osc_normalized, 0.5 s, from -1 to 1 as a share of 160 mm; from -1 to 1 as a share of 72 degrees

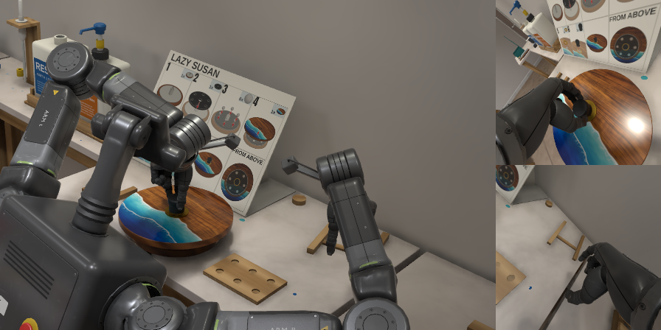R 572 -208 128, 0 1 -100, 95 32 0, 47, tips 15 4 123, 15 89 124, 6 43 74, -10 40 66, -22 39 60. L 461 151 89, 0 0 -100, -39 -92 0, 32, tips 15 -24 124, 24 -71 125, 5 -71 125, -10 -40 64, -21 -39 58. Camera -443 -940 890, 64 63 -45, 72 -69 7

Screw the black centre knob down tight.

[-0.001, 0.004, 0.002, 0.000, 0.000, 0.000, 0.02, 0.000, 0.000, 0.000, 0.000, 0.000, 0.000, 0.000, 0.000, 0.000, 0.000, 0.000, 0.000, 0.000, 0.000, 0.000, -0.003, 0.006, 0.001, -0.005, -0.004, -0.764, 0.66, -0.001, -0.015, -0.002, -0.001, 0.007, 0.003, -0.001, 0.006, -0.001, 0.001, 0.001, -0.028, 0.002, -0.005, -0.020]
